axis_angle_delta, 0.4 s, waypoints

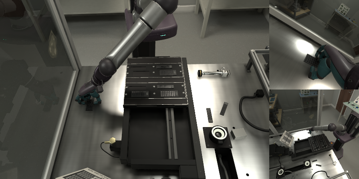R 520 -339 847, 17 -2 -98, -13 -99 0, 26, tips 16 19 107, 17 75 107, 7 44 74, -10 40 66, -22 39 59. Base. Camera 1159 -148 1706, -63 3 -78, 12 99 -6

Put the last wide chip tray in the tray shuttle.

position: 0.0 0.1 -0.1; gripper: 1.8; thumb: 0.0 0.5 0.0; index: 0.0 -0.8 0.1; middle: 0.0 0.0 0.0; ring: 0.0 0.0 0.0; little: 0.0 0.0 0.0
base: 0.0 0.0 0.0
